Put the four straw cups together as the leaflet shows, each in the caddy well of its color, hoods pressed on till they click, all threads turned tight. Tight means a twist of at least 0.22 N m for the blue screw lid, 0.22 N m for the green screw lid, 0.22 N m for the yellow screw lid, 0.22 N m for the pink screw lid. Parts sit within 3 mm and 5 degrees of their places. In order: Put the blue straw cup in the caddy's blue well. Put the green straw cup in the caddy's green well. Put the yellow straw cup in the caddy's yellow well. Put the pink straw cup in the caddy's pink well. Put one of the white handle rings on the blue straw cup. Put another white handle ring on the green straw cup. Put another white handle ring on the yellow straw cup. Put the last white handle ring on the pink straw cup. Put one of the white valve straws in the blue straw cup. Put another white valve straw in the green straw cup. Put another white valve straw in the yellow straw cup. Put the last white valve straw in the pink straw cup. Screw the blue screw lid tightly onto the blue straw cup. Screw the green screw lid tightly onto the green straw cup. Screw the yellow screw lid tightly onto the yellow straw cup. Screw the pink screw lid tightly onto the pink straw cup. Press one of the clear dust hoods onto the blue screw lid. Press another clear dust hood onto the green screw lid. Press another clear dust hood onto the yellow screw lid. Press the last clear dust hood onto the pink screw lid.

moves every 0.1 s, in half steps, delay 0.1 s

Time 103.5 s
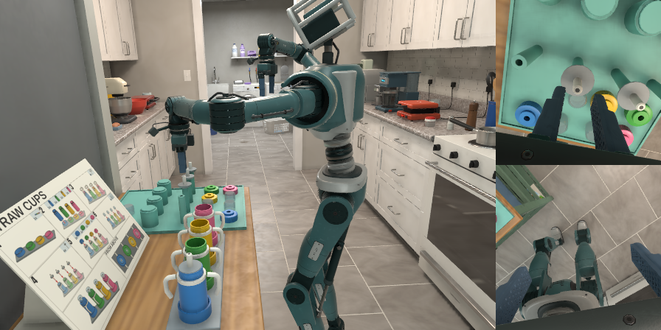C517 R525540627499600500539500592110e573498685 L448590525500600501491499600030e490533462

L501538499
L500540500
L499534499
L499524499
L500512500
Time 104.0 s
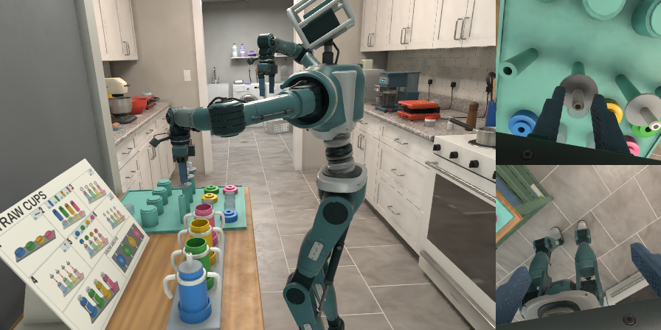C517 R525540627499600500539500592110e573498685 L447599525501600501490499600030e490536463

hold
hold
hold
L500500500500500500470
hold
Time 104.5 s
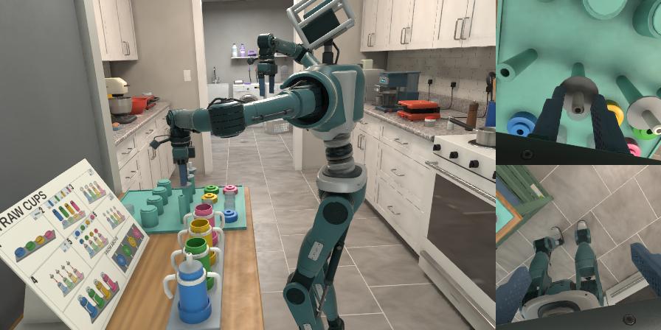C517 R525539627499600500539500592110e573498685 L448600525501600501490499600030e490536463

hold
hold
hold
hold
hold
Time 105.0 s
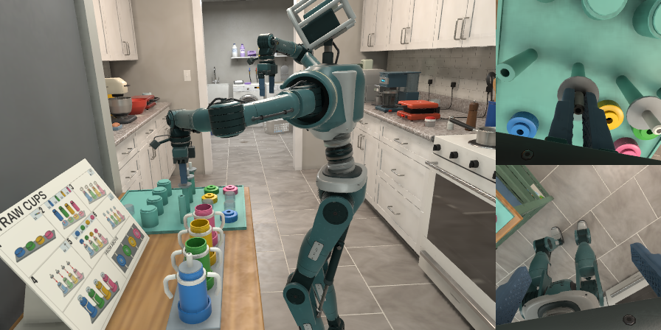C517 R525539627499600500539500592110e573498685 L448600525501600501490499600011e490536463

hold
L500468500
L500436500
L500410500
L501398501
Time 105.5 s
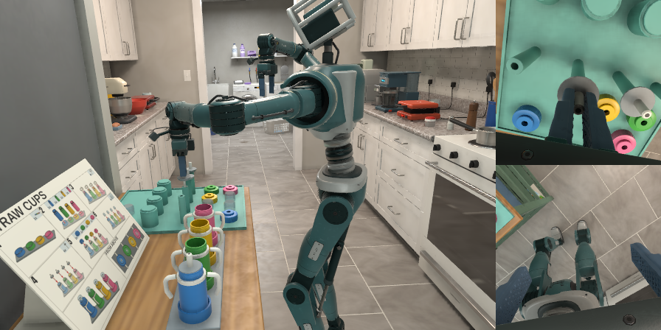C517 R525539627499600500539500592110e573498685 L447591525500600501491499600011e490535462

L500392500e499464504
L503396494e499464504
L508416464
L516442431
L521472406
